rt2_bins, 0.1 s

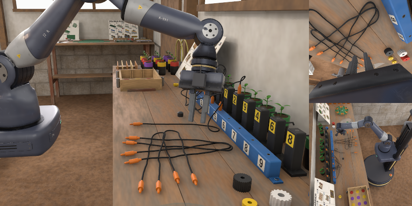R 592 -223 108, -17 -30 -94, 88 -47 -1, 21. Base. Camera 391 -924 373, 12 95 -30, 99 -12 0

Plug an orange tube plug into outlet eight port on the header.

0 124 120 122 118 133 138 206 128 128 128
